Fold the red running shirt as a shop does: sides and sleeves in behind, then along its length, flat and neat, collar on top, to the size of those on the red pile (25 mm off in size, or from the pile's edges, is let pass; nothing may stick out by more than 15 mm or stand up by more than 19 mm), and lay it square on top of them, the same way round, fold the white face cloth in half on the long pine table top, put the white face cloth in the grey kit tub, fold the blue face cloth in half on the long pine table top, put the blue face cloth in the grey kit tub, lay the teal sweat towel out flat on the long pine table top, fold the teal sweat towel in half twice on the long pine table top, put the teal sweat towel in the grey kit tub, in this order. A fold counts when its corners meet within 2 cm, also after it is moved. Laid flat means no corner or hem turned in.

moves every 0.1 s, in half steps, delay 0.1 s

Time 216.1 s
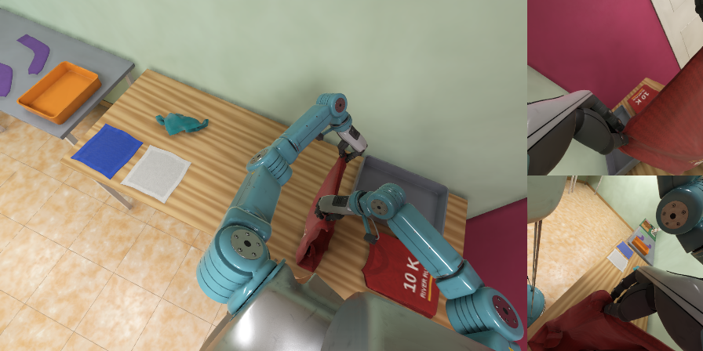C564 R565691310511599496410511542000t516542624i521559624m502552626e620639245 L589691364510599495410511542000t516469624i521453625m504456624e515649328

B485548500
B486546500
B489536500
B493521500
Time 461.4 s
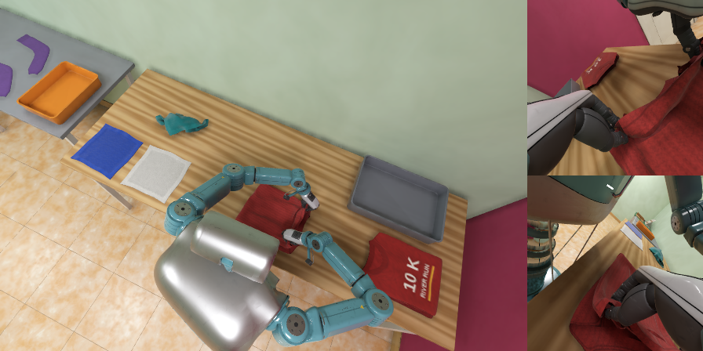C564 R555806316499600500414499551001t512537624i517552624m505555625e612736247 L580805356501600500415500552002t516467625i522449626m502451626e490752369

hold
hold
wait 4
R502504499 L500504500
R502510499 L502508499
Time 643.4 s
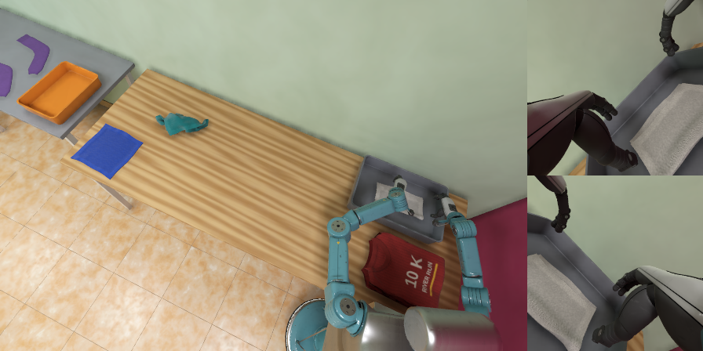C564 R733788356508596526528473592075t515501624i521592625m504592625e738775255 L685788377514596524451527417074t515498624i521409626m504409625e601764318

R484482465494500501500 L485480467492500502500e480488505
R486486469494500501500 L486484469e481488504
R489488474 L486488473497500502500
R489492478497500502500 L491494477497500502500
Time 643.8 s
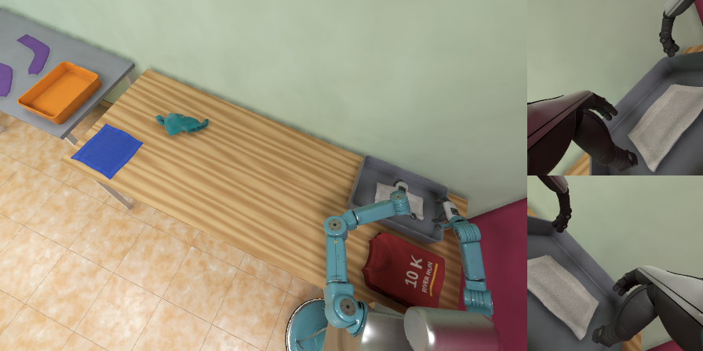C564 R730784349507597522528477593075t515501624i521592625m504592625e740776254 L682784370512597520451523416074t515498624i521409626m504409625e597763319

R491496482 L492496484497500502500
R495498489 L495498489
R497498495498500501500 L496498493
hold
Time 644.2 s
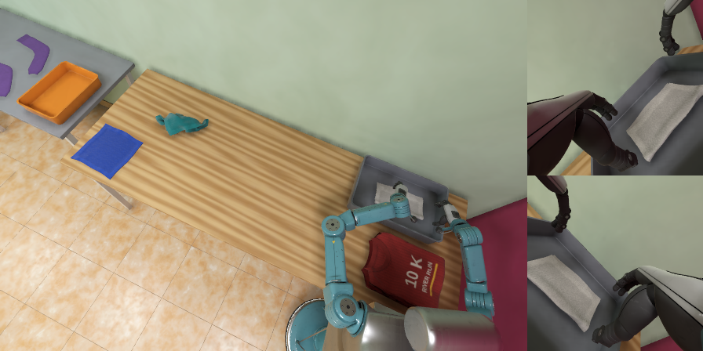C564 R729783345506598521528478593075t515501624i521592625m504592625e741776252 L680783366511598518451521416074t515498624i521409626m504409625e595762319

R497500499 L500500500498500501500
hold
hold
hold
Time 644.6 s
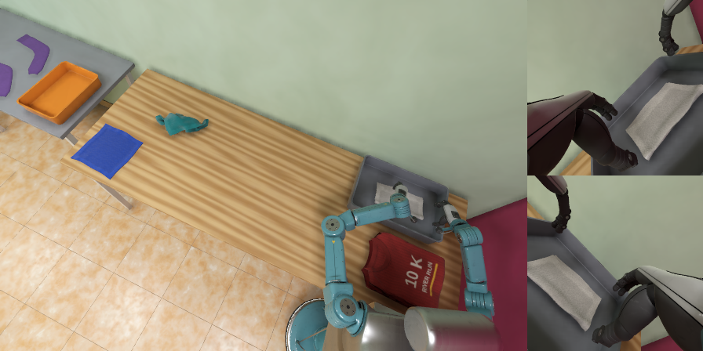C564 R728783345506598520528479594075t515501624i521592625m504592625e741776253 L680783366511598517451520416074t515498624i521409626m504409625e595762319

B500501500
B499505500
R500500500 B498511500
B497517500
B497523500
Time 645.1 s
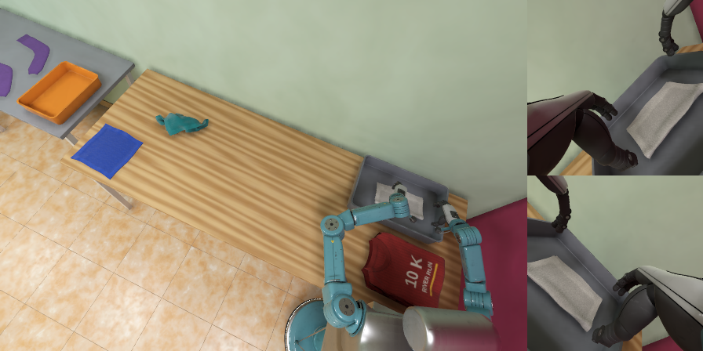C564 R726783345506598520528479594075t515501624i521592625m504592625e739776253 L678783366510598518450520416074t515498624i521409626m504409625e593762319

B496528500
B495534500
B494539499
B493544499
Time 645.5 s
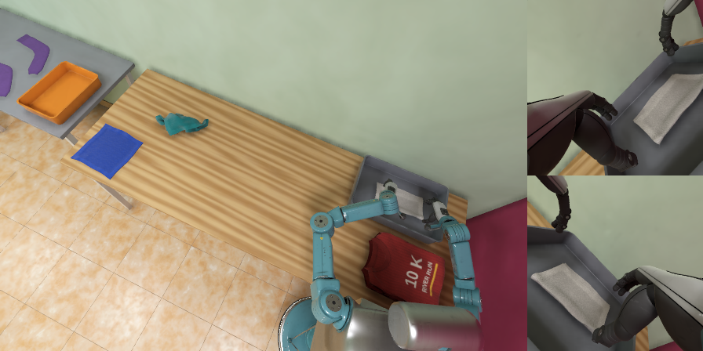C564 R715783348506598520528479594075t515501624i521592625m504592625e728776256 L667783370510598518450520416074t515498624i521409626m504409625e581762322

B492548500
B492552500
B491556500
B491560499
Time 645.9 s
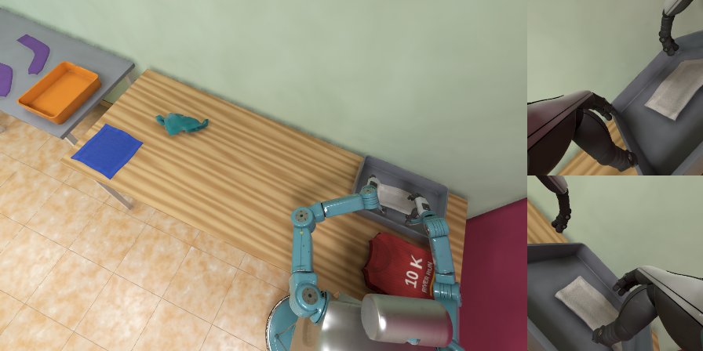C564 R694783354506598520528479594075t515501624i521592625m504592625e707776261 L646783375511598518450520416074t515498624i521409626m504409625e561762328

B490563499
B490566500
B489568500
B489570499
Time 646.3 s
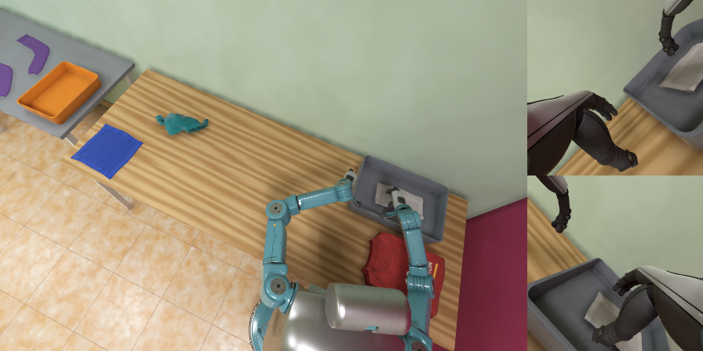C564 R671783360506598520529479593075t515501624i521592625m504592625e681776268 L623783381511598517450520416074t515498624i521409626m504409625e534762335

B489571499
B489572500
B489572500
B489572499
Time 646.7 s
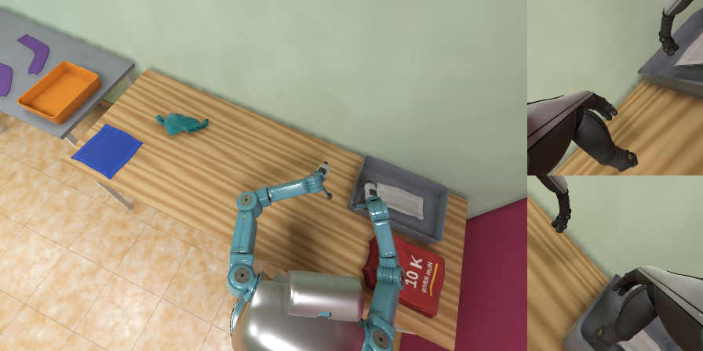C564 R637783369506598520529479593075t515501624i521592625m504592625e650776276 L589783390511598517450520416074t515498624i521409626m504409625e504762343

B489572499
B489571500
B489570500
B489568499
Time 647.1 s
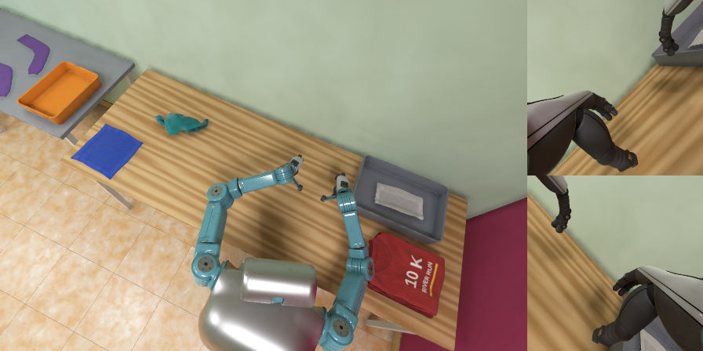C564 R611783376506598520529479593075t515501624i521592625m504592625e619776285 L563783397511598517450520416074t515498624i521409626m504409625e473762352

B490565499
B490562500
B491559500
B491555500
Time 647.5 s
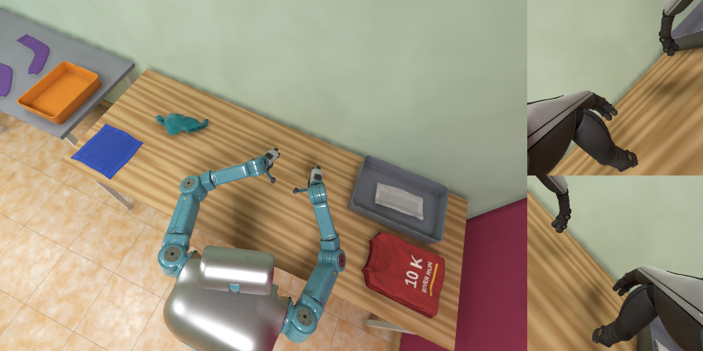C564 R579783384506598520529479593075t515501624i521592625m504592625e591776292 L531783406511598517450520416074t515498624i521409626m504409625e445762359

B492551499
B493547499
B494543500
B494538500
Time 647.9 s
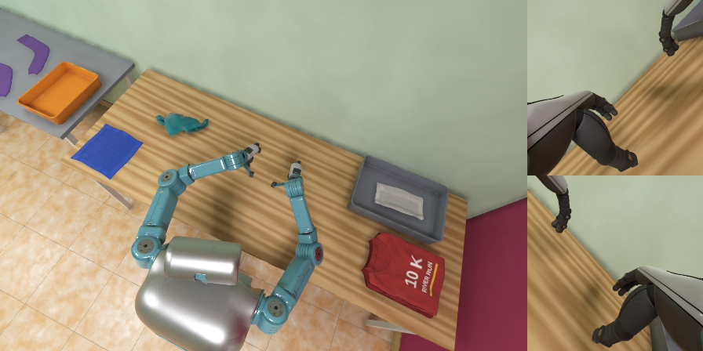C564 R557783390506598520529479593075t515501624i521592625m504592625e569776298 L509783412511598517450521416074t515498624i521409626m504409625e423762365

B495532500
B496526500
B497521500
B497516500
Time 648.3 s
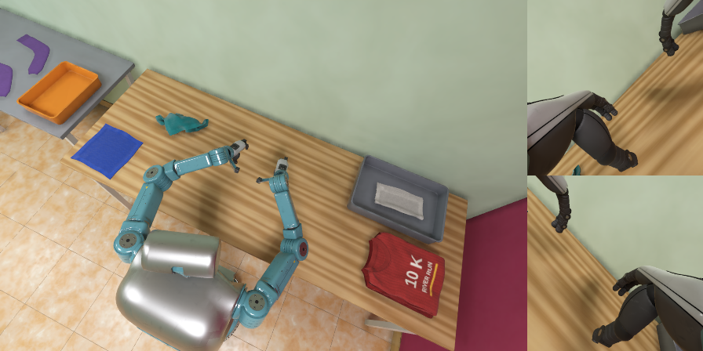C564 R542783394506598520529479593075t515501624i521592625m504592625e555776302 L494783416511598517450521416074t515498624i521409626m504409625e409762369

B498510500
B499504500
B500503500
B499507500
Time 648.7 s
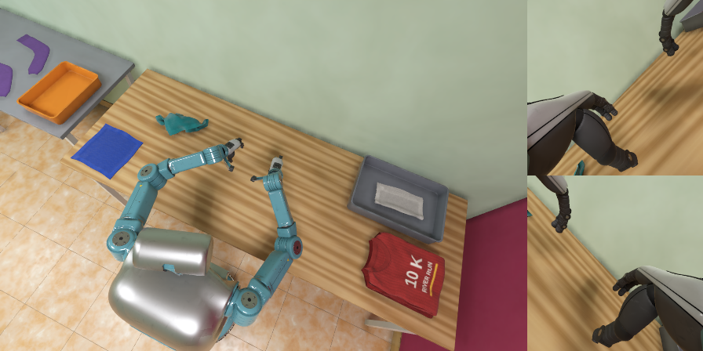C564 R537783395506598520529479593075t515501624i521592625m504592625e550776303 L490783417511598517450521416074t515498624i521409626m504409625e404762370

B498514500
B496520500
B496526500
B495531499
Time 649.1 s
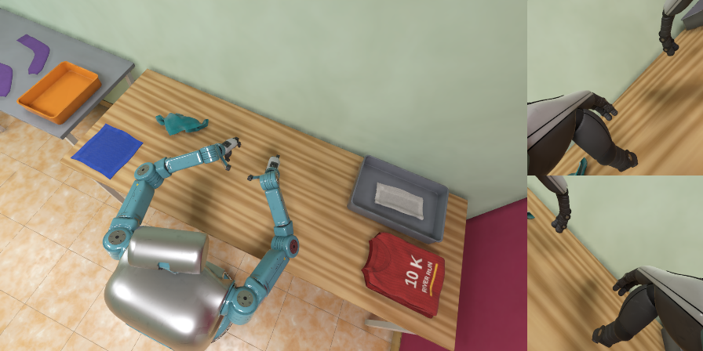C564 R533783397506598520529479593075t515501624i521592625m504592625e545776304 L485783418511598517450520416074t515498624i521409626m504409625e399762372

B494536499
B493541500
B492545500
B492549500
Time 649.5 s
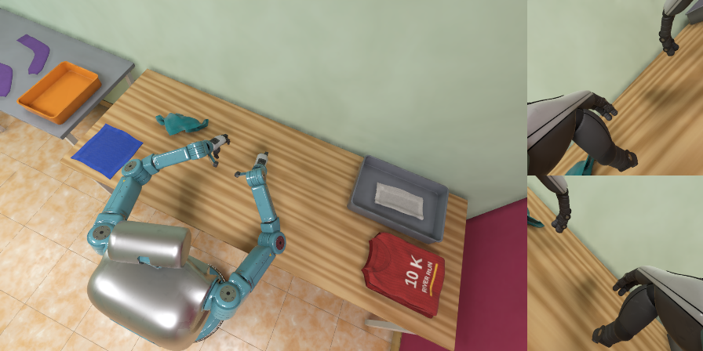C564 R520783400506598520529479593075t515501624i521592625m504592625e530776308 L472783421511598517450520416074t515498624i521409626m504409625e384762376

B491554500
B491558500
B490561499
B489564499
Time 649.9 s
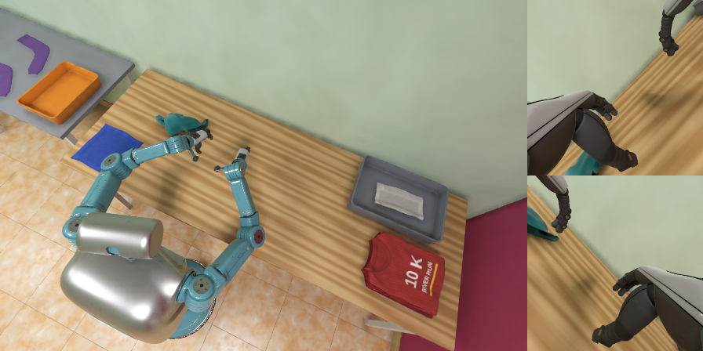C564 R495783406506598520529479593075t515501624i521592625m504592625e507776314 L447783428511598517450520416074t515498624i521409626m504409625e361762382

B489566500
B489568500
B488570499
B488572499
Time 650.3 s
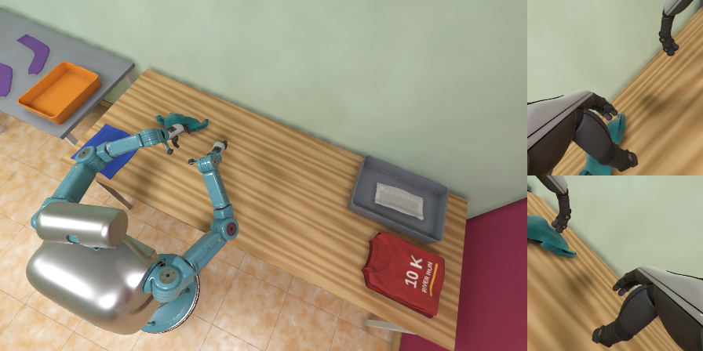C564 R467783414506598520529479593075t515501624i521592625m504592625e479776321 L419783436511598517449520416074t515498624i521409626m504409625e333762389

B488572500
B488572500
B488572500
B488572499
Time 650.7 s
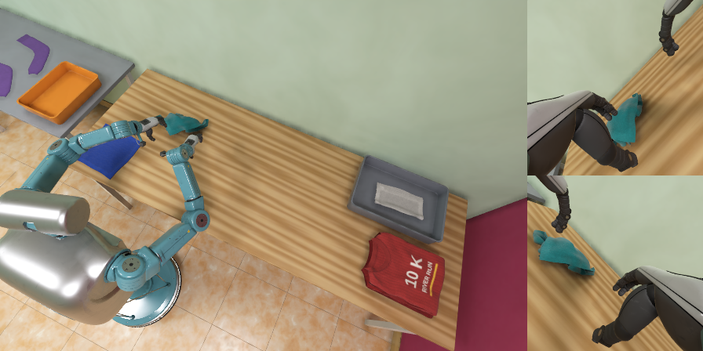C564 R440783421506598520530479593075t515501624i521592625m504592625e448776329 L392783443511598517449520416074t515498624i521409626m504409625e302762398

B488570499
B489568500
B489566500
B490564500
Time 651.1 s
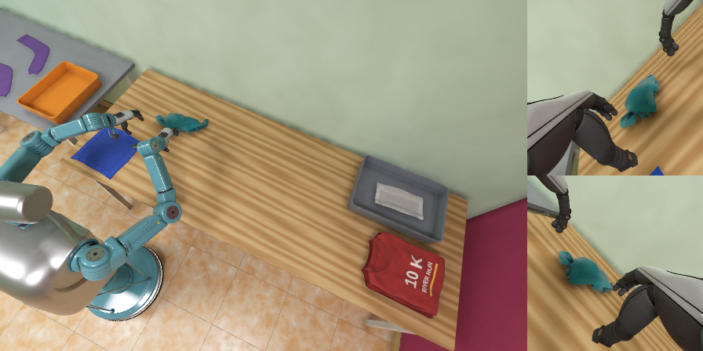C564 R409783429506598520530479593075t515501624i521592625m504592625e418776337 L362783451511598517449520416074t515498624i521409626m504409625e272762406

B490561499
B490558499
B491554500
B492549500
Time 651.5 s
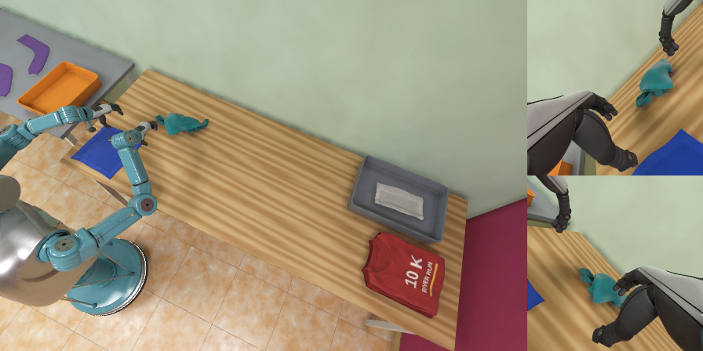C564 R383783436506598520530479593075t515501624i521592625m504592625e391776344 L335783458511598517449520416074t515498624i521409626m504409625e246762413

B493545500
B493540500
B494535500
B495530500
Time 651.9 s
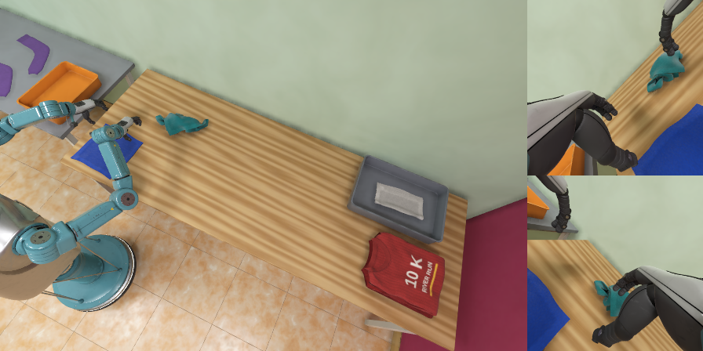C564 R360783442506598520530479593075t515501624i521592625m504592625e372776350 L312783464511598517449520416074t515498624i521409626m504409625e226762418

B496525499
B497519499
B498514500
B499508500
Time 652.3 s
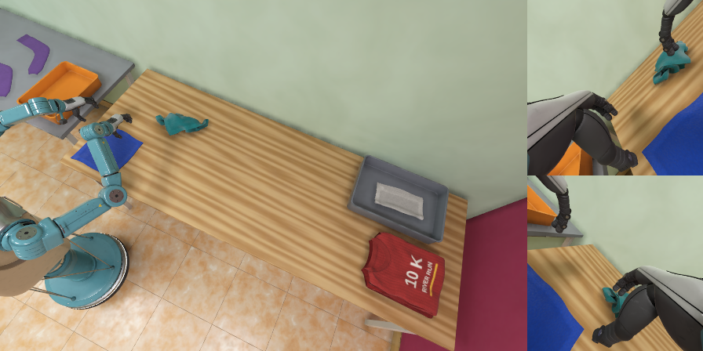C564 R349783445506598520530479593075t515501624i521592625m504592625e361776353 L301783467511598517449521417074t515498624i521409626m504409625e216762421

hold
hold
R501502497 L501502497
R496504493 L496504493
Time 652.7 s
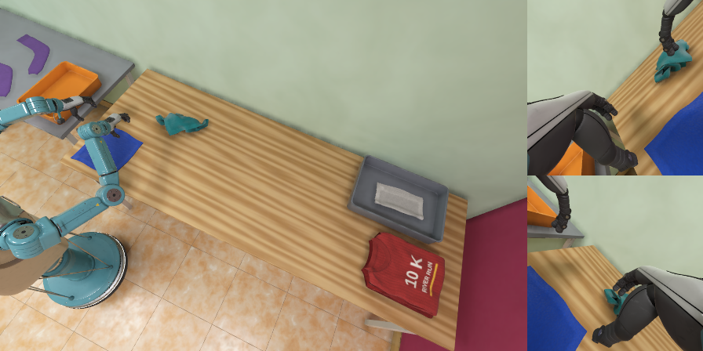C564 R347783446506598520530479593075t515501624i521592625m504592625e359776353 L300783468511598517449520417074t515498624i521409626m504409625e214762422

R493506488 L491508489
R491510482 L490510483
R488514472 L487514475
R485518467 L484518470
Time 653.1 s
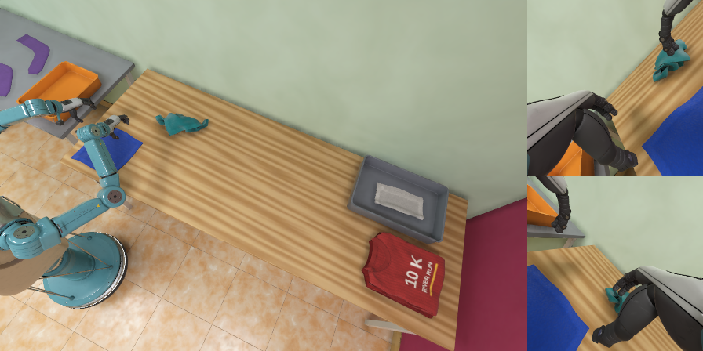C564 R346784443506598520530479593075t515501624i521592625m504592625e359778352 L299784465511598517449521417074t515498624i521409626m504409625e212764422

R482522459498500501500 L480522463
R479526454 L477524458498500501500
R477526451 L476526453
R475526452 L475526455
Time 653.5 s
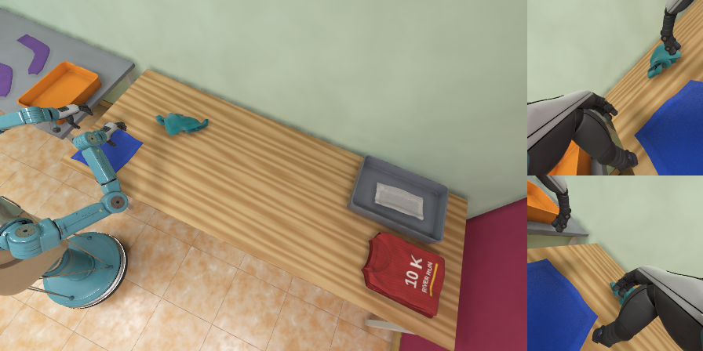C564 R343788436506598520530479593075t515501624i521592625m504592625e361784347 L295788459511598517449521417074t515498624i521409626m504409625e206768421

R478528452497498499500 L475526455498500501500
R478526452 L476526456e474512495
R477526451498500501500 L477526455
R477526451 L476526453
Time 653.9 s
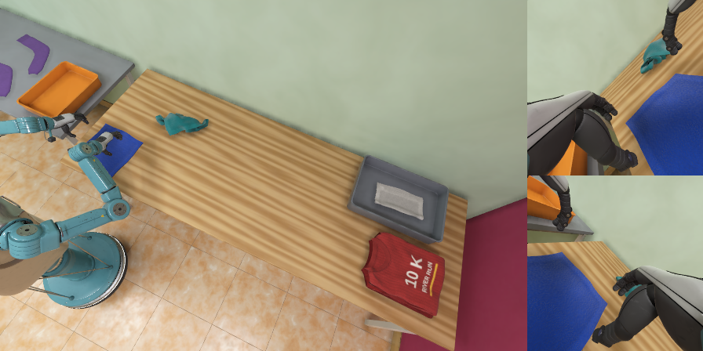C564 R338794425506598519529480593075t515501624i521592625m504592625e362790340 L289794448511598517449520416074t515498624i521409626m504409625e200772420

R478526452498500501500 L476526453498500501500
R478528452 L476528456
R477528451e506516471 L476528456
R475526452497500499500 L475526455
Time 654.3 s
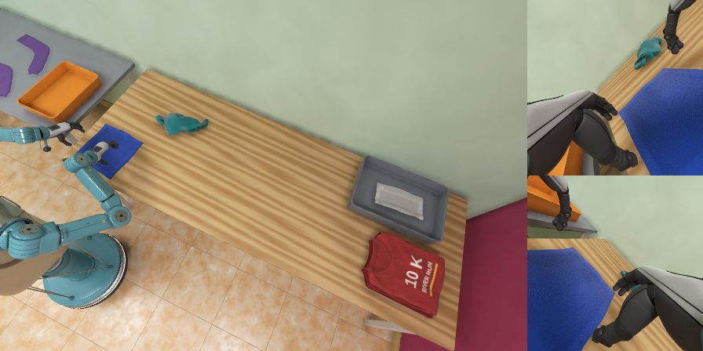C564 R333799416506598519530480593075t515501624i521592625m504592625e363795334 L285799440511598516449519416074t515498624i521409626m504409625e196775418

R478526452 L476526453498500501500
R478526452498498501500 L476526456
R477526451 L477526455499500503500e485510490
R478526452498500501500 L477526455e485510490
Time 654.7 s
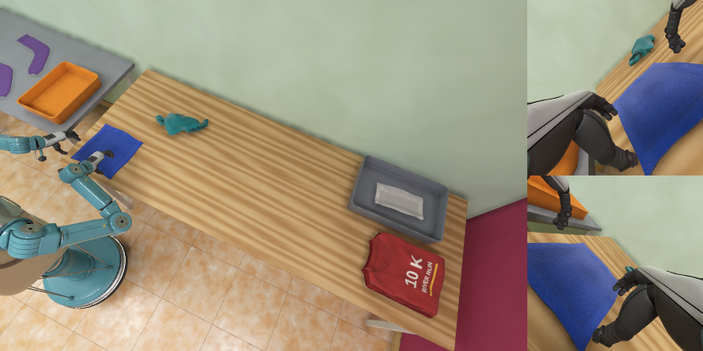C564 R328805404505598518529481594075t515501624i521592625m504592625e363799327 L279805429510598516449519416074t515498624i521409626m504409625e191779415

R480524459 L478522460e487512489
R483520464 L480520468e488514491
R487516471 L486516473498500501500e491510494
R488512477 L489512478
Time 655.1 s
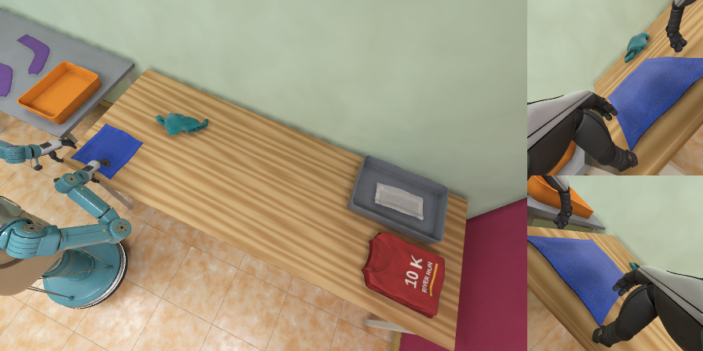C564 R324810395505598518529482594075t515501624i521592625m504592625e363802321 L274810420509598516449518416074t515498624i521409626m504409625e188782413

R492508486 L492508486
R495506491 L495506491
hold
hold
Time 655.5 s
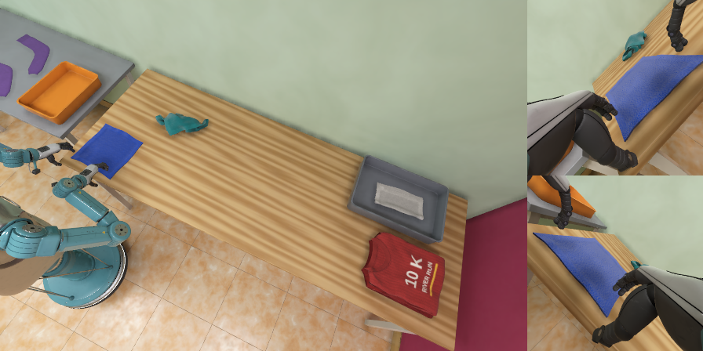C564 R322812391505598517529482594075t515501624i521592625m504592625e362803319 L273812417509598515449518416074t515498624i521409626m504409625e187783412

R500500500
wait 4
L497500499
hold
hold
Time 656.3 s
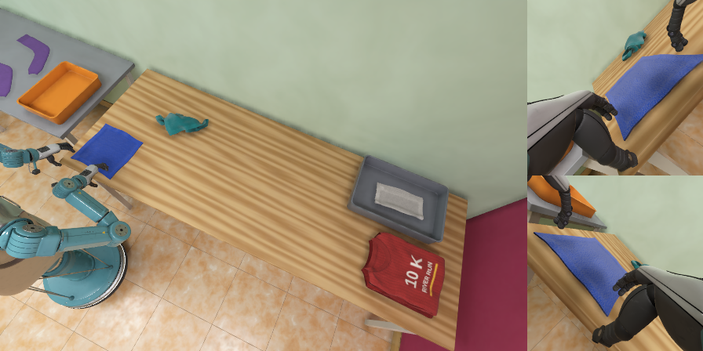C564 R322812391505598517529482594075t515501624i521592625m504592625e362803319 L272812417509598515449517416074t515498624i521409626m504409625e187783412

hold
R500502500 L500504500
R500506500 L500506500
R500510500 L502510499
R502514499 L502514499500498500500
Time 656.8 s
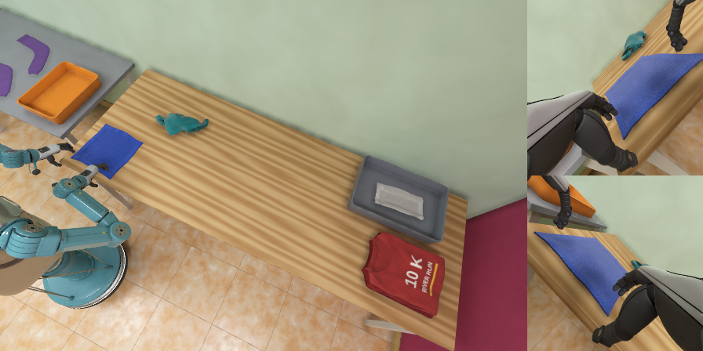C564 R322813391505598517529482594075t515501624i521592625m504592625e362804318 L272813417509598515449517416074t515498624i521409626m504409625e187783412

R503518498498498501500 L502516499
R504520500 L502518499
R504518500 L503518498
R502518499 L503520498
